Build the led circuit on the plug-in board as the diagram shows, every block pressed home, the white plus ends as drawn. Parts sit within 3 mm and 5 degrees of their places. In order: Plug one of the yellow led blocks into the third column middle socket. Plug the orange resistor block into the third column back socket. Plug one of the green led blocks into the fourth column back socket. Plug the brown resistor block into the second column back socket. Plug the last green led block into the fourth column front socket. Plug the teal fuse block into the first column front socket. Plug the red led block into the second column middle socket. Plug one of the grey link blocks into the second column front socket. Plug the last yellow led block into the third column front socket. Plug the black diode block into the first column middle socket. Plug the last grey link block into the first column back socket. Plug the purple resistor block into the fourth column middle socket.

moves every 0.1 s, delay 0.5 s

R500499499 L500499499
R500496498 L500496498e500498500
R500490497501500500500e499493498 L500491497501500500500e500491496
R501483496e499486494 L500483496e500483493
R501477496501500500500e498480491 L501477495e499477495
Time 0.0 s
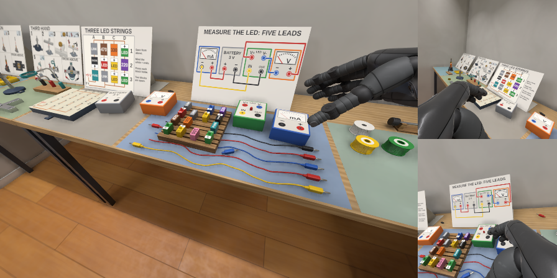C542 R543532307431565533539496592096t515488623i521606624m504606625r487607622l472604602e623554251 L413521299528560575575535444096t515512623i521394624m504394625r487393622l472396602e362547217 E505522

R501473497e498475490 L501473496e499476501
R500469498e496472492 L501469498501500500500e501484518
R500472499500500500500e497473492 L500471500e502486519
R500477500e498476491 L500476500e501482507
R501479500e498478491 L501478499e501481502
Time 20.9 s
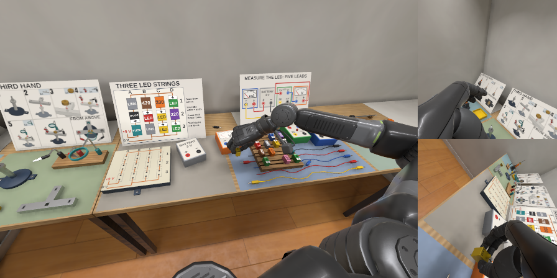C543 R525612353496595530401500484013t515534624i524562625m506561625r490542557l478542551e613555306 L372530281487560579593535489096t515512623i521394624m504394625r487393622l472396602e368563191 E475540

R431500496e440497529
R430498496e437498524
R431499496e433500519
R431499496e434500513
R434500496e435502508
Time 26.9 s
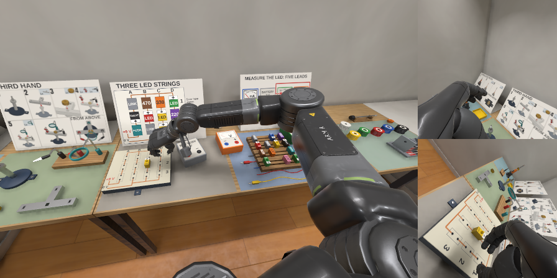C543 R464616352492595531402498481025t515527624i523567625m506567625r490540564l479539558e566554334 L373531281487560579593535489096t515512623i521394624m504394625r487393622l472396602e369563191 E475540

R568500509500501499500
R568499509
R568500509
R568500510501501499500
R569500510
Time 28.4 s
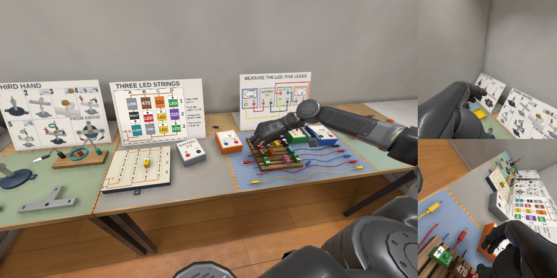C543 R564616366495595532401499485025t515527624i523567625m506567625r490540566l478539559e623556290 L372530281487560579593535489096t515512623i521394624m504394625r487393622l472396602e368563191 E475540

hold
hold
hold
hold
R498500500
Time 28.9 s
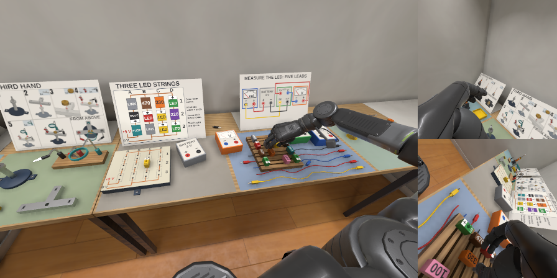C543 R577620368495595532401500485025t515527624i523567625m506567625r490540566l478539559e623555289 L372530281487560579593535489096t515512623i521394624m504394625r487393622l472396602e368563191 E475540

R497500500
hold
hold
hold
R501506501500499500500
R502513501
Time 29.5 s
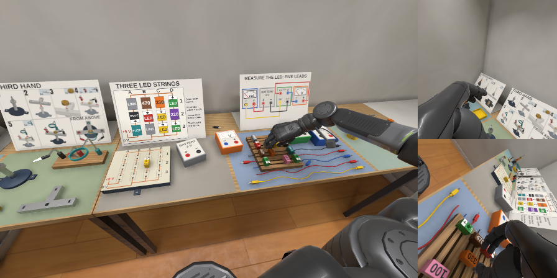C543 R576620368495595532401500485025t515527624i523567625m506567625r490540566l478539559e623555289 L372530281487560579593535489096t515512623i521394624m504394625r487393622l472396602e368563191 E475540

R502519501500499500500
R501519500
R500516500
R499510500t500502500i501499500m500498500
R499505500t500504500i501497500m500496500
R499502500m500496500
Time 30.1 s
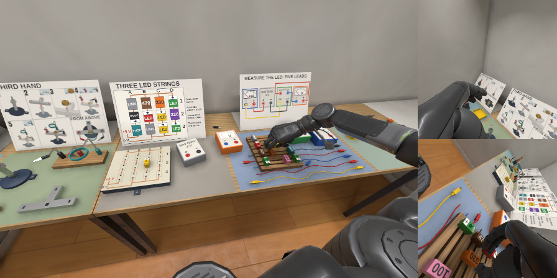C543 R576623368495595532401500484025t515527624i523567625m506567625r490540566l478539559e623556290 L372530281487560579593535489096t515512623i521394624m504394625r487393622l472396602e368563191 E475540

R499501500t500504500i500497500m500496500
Rt500503500i500496500m500496500
Rt500504500m500495500
R500497500t500499500i500501500m501500500
R500487500t501509497i499498499m500497498r500501499l500500499
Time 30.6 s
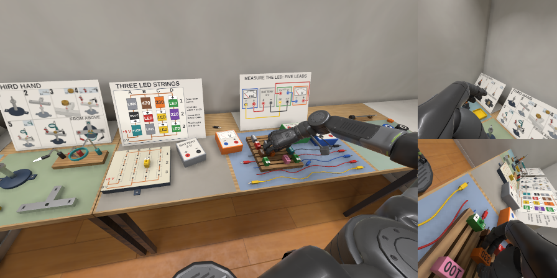C543 R577630368495595532401500484020t515530624i524565625m506564625r490540566l478539559e622556291 L372530281487560579593535489096t515512623i521394624m504394625r487393622l472396602e368563191 E475540

R499474500t502517494i498493498m500493496r500500497l501500497
R494460500t502522492i498490497m499489495
R489454500r500500497l501501497
R479460501i499490497r500500497
R469471502r500500497l500500498
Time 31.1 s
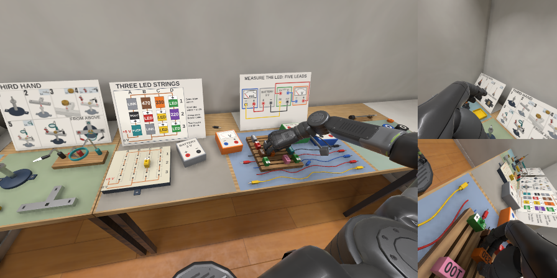C543 R577629368495595532401500484016t515531625i524563625m506561626r490540566l478539559e622556291 L372530281487560579593535489096t515512623i521394624m504394625r487393622l472396602e368563191 E475540

R454485502r500500497l500500498
R443494503
R434499502r500501498l500501498
R432499502
R431499502e476501534
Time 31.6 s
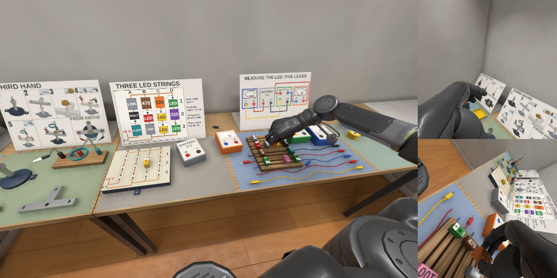C543 R571611368495595532401500484013t516534624i523562625m506561625r490540561l479540555e623555290 L372530281487560579593535489096t515512623i521394624m504394625r487393622l472396602e368563191 E475540

R431499502t501520493r500501498l500501498e471500536
R431499502e468499536
R431499502e464499536
R431499503r499502499
R431498503
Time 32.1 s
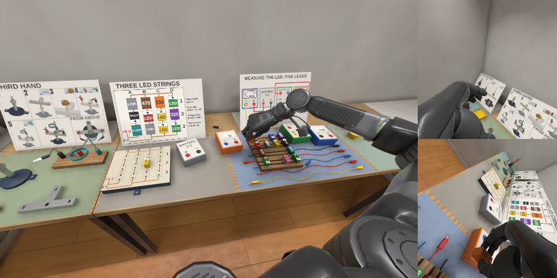C543 R542609369495595532401500484013t516534624i524562625m506561625r490541558l478541552e614556304 L372530281487560579593535489096t515512623i521394624m504394625r487393622l472396602e368563191 E475540

R431499502
R432499502e448497528
R433499501e445496525
R432499501e440497522
R433500502e439500517
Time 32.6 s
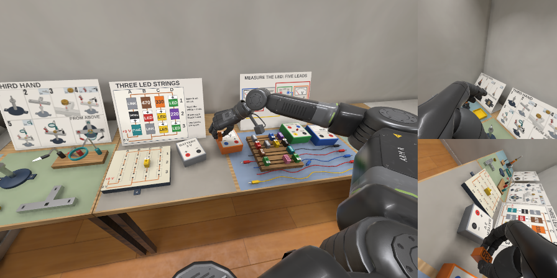C543 R508608371495595532401500484013t515534624i524562625m506561625r490542556l478542551e595556322 L372530281487560579593535489096t515512623i521394624m504394625r487393622l472396602e368563191 E475540

R432499502e437500512
R433499502e436501507
R435500502e436503502
R442503502e440505498
R453508501
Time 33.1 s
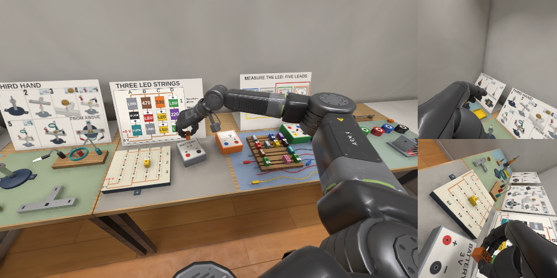C543 R474609372495595532401500484013t515534624i524562625m506561625r490543556l478542551e567555334 L372531281487560579593535489096t515512623i521394624m504394625r487393622l472396602e369563191 E475540

R466519501
R479527501
R491531500
R497526500
R500515500
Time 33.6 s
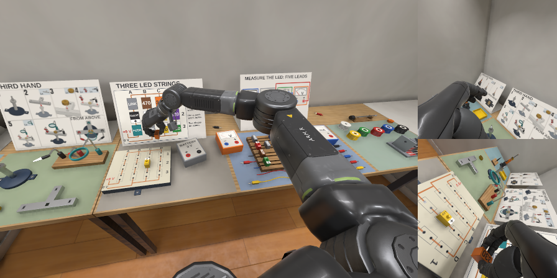C543 R442610373495595532401501484013t515534624i524562625m506561625r490543556l478542551e537557334 L372531281487560579593535489096t515512623i521394624m504394625r487393622l472396602e369563191 E475540

hold
hold
hold
hold
R502499500
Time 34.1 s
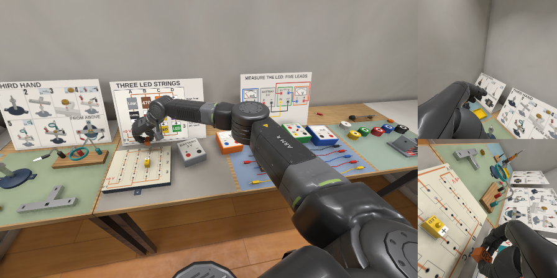C543 R434623373495595532401500484013t515534624i524562625m506561625r490543556l478542551e529565332 L373530281487560579593535489096t515512623i521394624m504394625r487393622l472396602e369563191 E475540

R504498500
R504498499
R503498499
hold
hold
R502499500499495501500
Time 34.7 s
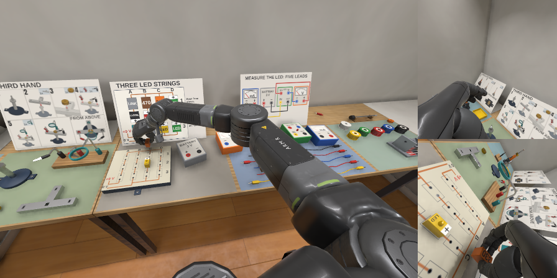C543 R434623373495595532401500484013t515534624i524562625m506561625r490543556l478542551e530565332 L373531281487560579593535489096t515512623i521394624m504394625r487393622l472396602e369563191 E475540

R503500501499491502500
R503502501499493502500
R502503500
R501504499
R501504499
R501506500
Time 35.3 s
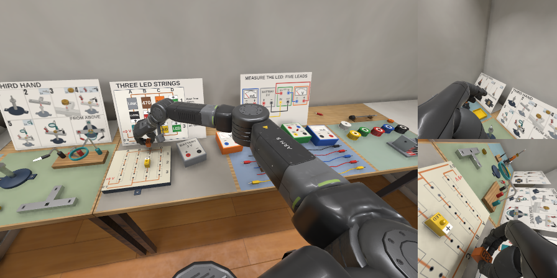C543 R434623373493595531402499480013t515534624i524562625m506561625r490543556l478542551e530566332 L373530281487560579593535489096t515512623i521394624m504394625r487393622l472396602e369563191 E475540

R502508499
R502508499
R502507499
hold
hold
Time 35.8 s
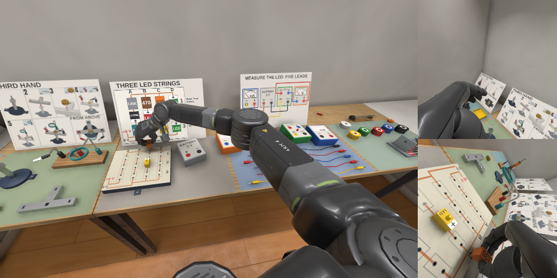C543 R435625373490595530403498476013t515534624i524562625m506561625r490543556l478542551e530568332 L373530281487560579593535489096t515512623i521394624m504394625r487393622l472396602e369563191 E475540

hold
R502509498t505532485i498484494m499483492r500500501l500500501e498501499
R503514498t509546471i496476488m499475485
R503517498t510547470i496476488
R504519498t511547470i495476489m500473484l501500500
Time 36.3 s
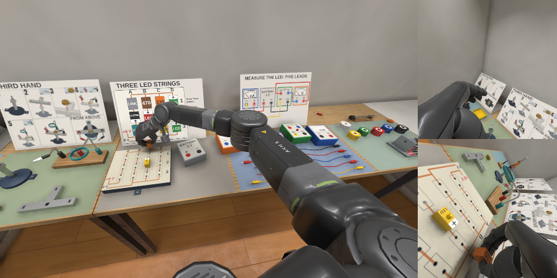C543 R434626374490595531403497476013t513534624i524561625m506561625r490543556l478542551e530569332 L373531281487560579593535489096t515512623i521394624m504394625r487393622l472396602e369563192 E475540

R504516498r500500499
Rt515547469
hold
Rt520548468i497481490m499472483
hold
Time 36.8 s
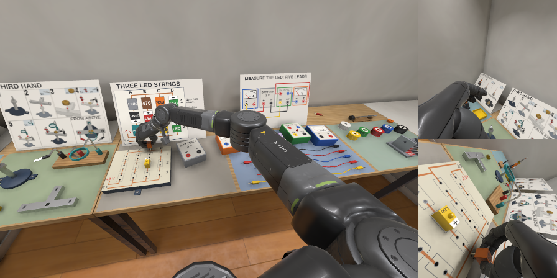C543 R434629374490595531403497476011t509535623i524560624m506561625r490543557l478542552e529571331 L373531281487560579593535489096t515512623i521394624m504394625r487393622l472396602e369563192 E475540

R503509498t521548468i495482491
R504511498t522548468i491487494m499471482
R504512498
Rt524548467i496483492
hold
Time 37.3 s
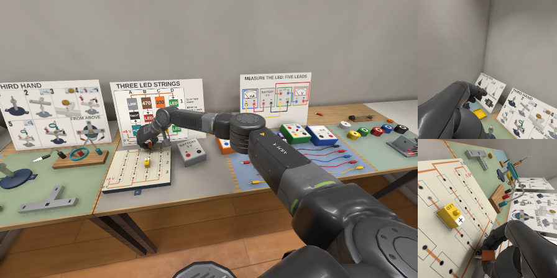C543 R434630374489595531403497476008t505535623i528555622m506562625r490543556l478542551e529571331 L373531281487560579593535489096t515512623i521394624m504394625r487393622l472396602e369563191 E475540

R503511499t518547469i499480490m500473484
hold
hold
R504513497
R504515497
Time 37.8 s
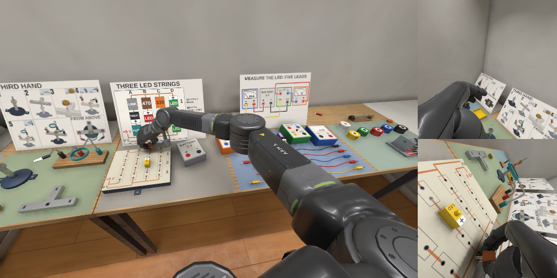C543 R434631374489594531403497476010t504535622i518557623m505561625r490543556l478542551e529572331 L373531281487560579593535489096t515512623i521394624m504394625r487393622l472396602e369563192 E475540

R505516497i496482492
hold
hold
Ri494487494
R507515499
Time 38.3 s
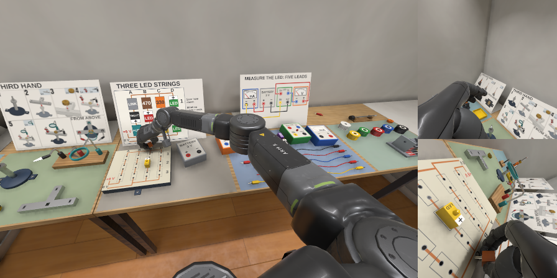C543 R434631374489594531403496476009t504534622i523555622m506561625r490543556l478542551e529572331 L373531281487560579593535489096t515512623i521394624m504394625r487393622l472396602e369563192 E475540

R507516500
R505517502t524546472i498487494
R505518503
hold
Ri496490496
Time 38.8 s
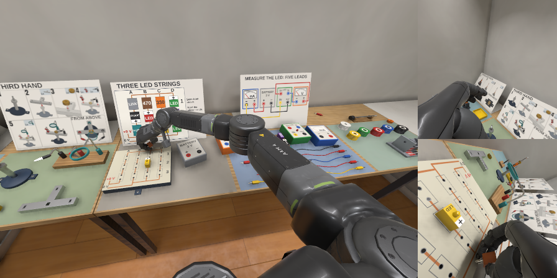C543 R434631373489595530403496476006t499535621i523551620m506561625r490543556l478542551e529572332 L373531281487560579593535489096t515512623i521394624m504394625r487393622l472396602e369563192 E475540

R509518500
hold
R507517501
R506512502
R505507502
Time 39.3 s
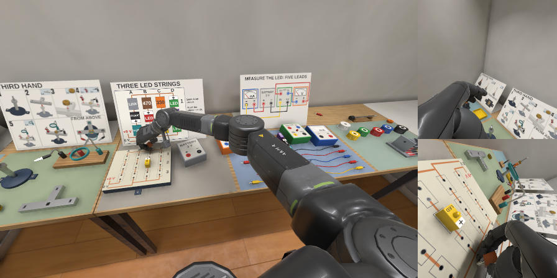C543 R433632374488594531403496476004t497536620i525548619m506562625r490543556l478542551e529572331 L373531281487560579593535489096t515512623i521394624m504394625r487393622l472396602e369563192 E475540

R504503502t524546472i497489495
R504501502
Ri497487493
hold
R502501500
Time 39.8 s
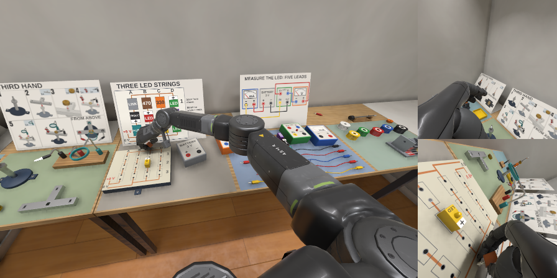C543 R434631373489595530403496476004t497536620i523550620m506562625r490543556l478542551e529572332 L373531281487560579593535489096t515512623i521394624m504394625r487393622l472396602e369563192 E475540

Rt525544473i496489494
hold
R502499500
R502495500i494492495m498471483
R502491500
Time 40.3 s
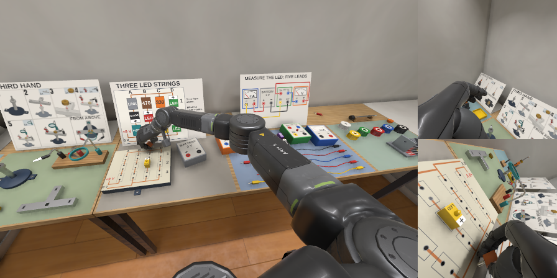C543 R434631373490595530403498476003t496538620i524549621m506563626r490543556l478542551e529571331 L373531281487560579593535489096t515512623i521394624m504394625r487393622l472396602e369563191 E475540

R502487500t525543474i495488493
R502486499t527541476i498485492
R501487497t528539477i498487492m496470481
R500489492e503489503
R499491485
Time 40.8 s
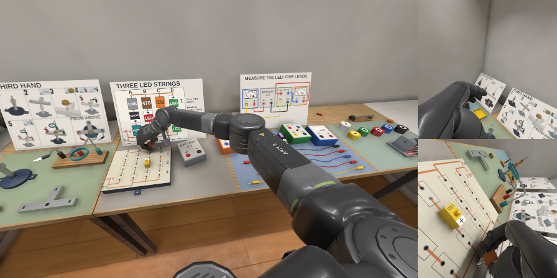C543 R435630373490595530403498476003t496539619i523550621m507563626r490543556l478542551e529571331 L373531281487560579593535489096t515512623i521394624m504394625r487393622l472396602e369563191 E475540

R498493478t529538477i497489493m496469480
R496495473
R495497474
R496499479t530539476
R498499487
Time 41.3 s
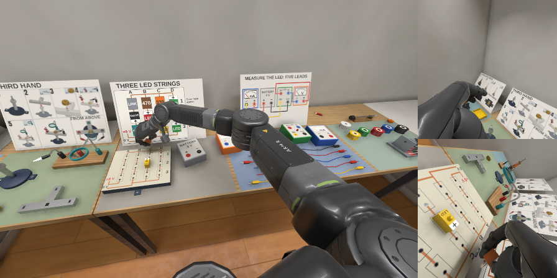C543 R434624371490595531403498476000t494542618i522548620m509563626r490543556l478542551e531566332 L373531281487560579593535489096t515512623i521394624m504394625r487393622l472396602e369563191 E475540

R500499494
R501499498
hold
hold
R501501500t531534482i497491495m497472483r500501499l500500499
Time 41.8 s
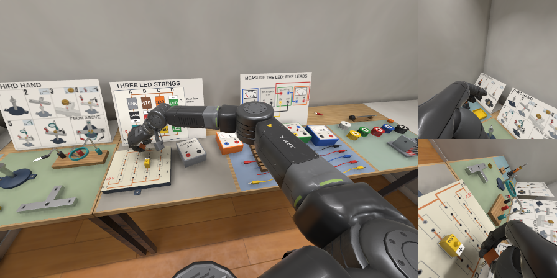C543 R432623360490595531403498476000t494542618i523548620m508563626r490543556l478542551e533563333 L373530281487560579593535489096t515512623i521394624m504394625r487393622l472396602e369563191 E475540

R501503500t531528488i497495497m497475486
R501504500t530522492i497497498m497478488
R501503500t525517495i497496498m498482491
R501502500t514518495i498491497m502489495
R501501499t497517495i499490497m504498500
Rt490516495i499489496m502501501
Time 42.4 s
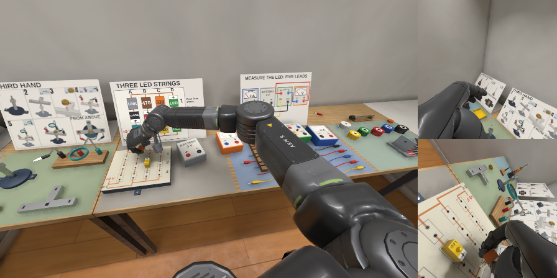C543 R432624360490595530403498476002t497540619i524551622m507564626r490543556l478542551e533564333 L373530281487560579593535489096t515512623i521394624m504394625r487393622l472396602e369563191 E475540

Rt490515495i498488496m501500500
Rt494513495i498490496m500496498
Rt498512496i499492497m500493497
Ri499494497
Ri499495499
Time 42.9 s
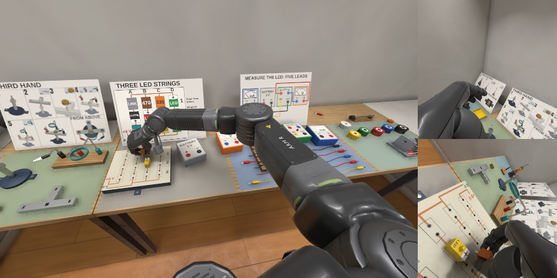C543 R432625360490595530403498476013t518532625i524561625m506559625r490543555l478542550e533565333 L373531281487560579593535489096t515512623i521394624m504394625r487393622l472396602e369563191 E475540

Ri499496499m500493498
R502499500502501501500m500494498
R503499499504504502500
R505499498508507504500t502512497
R506499497511510506500
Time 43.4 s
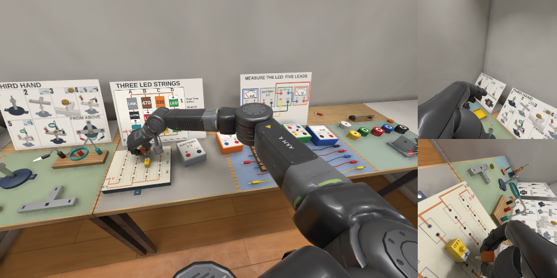C543 R432625359490595530403498476013t508533624i523558623m507563626r490543555l478542550e533565333 L373531281487560579593535489096t515512623i521394624m504394625r487393622l472396602e369563191 E475540

R506500496513511507500
R505500496513511508500
R505502497513511508500
R505503498514512508500
R505502499513512508500
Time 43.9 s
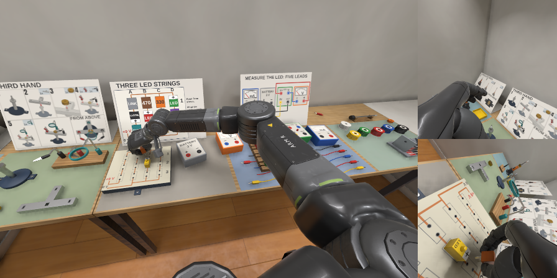C543 R433625360489592538402496482013t508533624i523558624m507563626r490543555l478542550e536562334 L373531281487560579593535489096t515512623i521394624m504394625r487393622l472396602e369563191 E475540

R505502499512511508500e503529493
R504502500511509506500
R503502499509507504500
R502501499506505503500
hold
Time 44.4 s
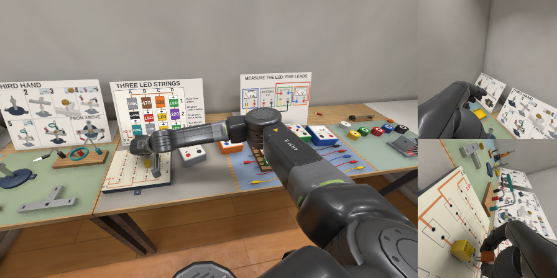C543 R435626359488580559401486499013t508533624i523558624m507563626r490543555l478542550e541574333 L373531281487560579593535489096t515512623i521394624m504394625r487393622l472396602e369563191 E475540

hold
hold
R502501499
R502502499
R502503499i500496499m499495499
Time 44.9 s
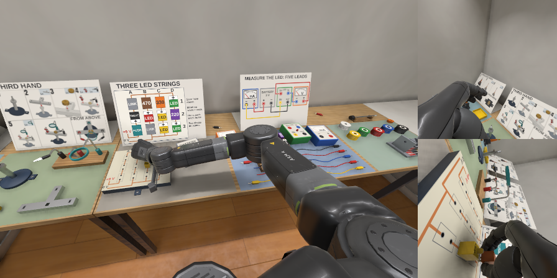C543 R436627359490569571403477509013t508533624i523558624m507563626r490543555l478542550e542582330 L373531281487560579593535489096t515512623i521394624m504394625r487393622l472396602e369563191 E475540

R501503500
R501503500
R501503500i499496498m500493498
R502503500
R502504500
R502503500500500500500
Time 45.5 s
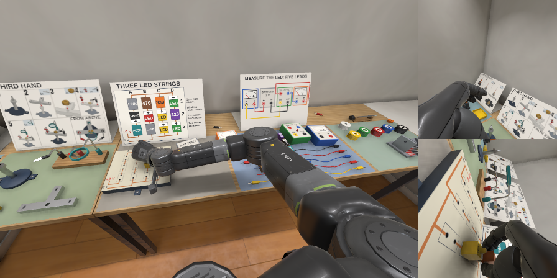C543 R436629359490569571403477509013t508533624i524558624m507564627r490543555l478542550e542583330 L373531281487560579593535489096t515512623i521394624m504394625r487393622l472396602e369563191 E475540

hold
hold
R501502501t502513496i499494498m499491497l500500501
R501502502t502514495i499493498m499491496
R501503502t502515495i499492497m499490496
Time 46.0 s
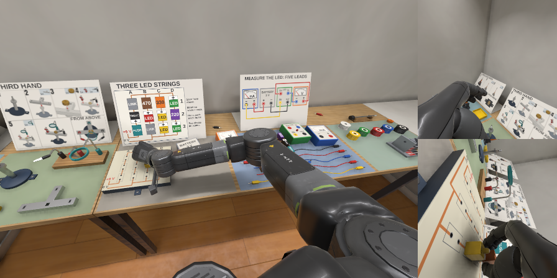C543 R436629359490569572403476509012t507534623i523559624m507564627r490543555l478542550e542584330 L373531281487560579593535489096t515512623i521394624m504394625r487393622l472396602e369563192 E475540

R502503502
R502504503
R502504503i499495499
R502505503
hold
